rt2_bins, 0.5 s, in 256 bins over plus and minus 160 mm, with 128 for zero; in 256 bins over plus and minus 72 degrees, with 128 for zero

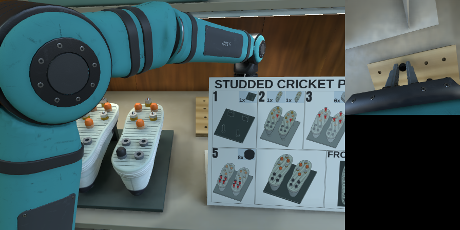R 449 -596 54, -22 4 -97, 31 95 -3, 19. Base. Camera -83 -265 478, 82 -15 -55, -21 -98 -5

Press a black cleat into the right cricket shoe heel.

0 124 218 148 121 135 124 234 128 128 128
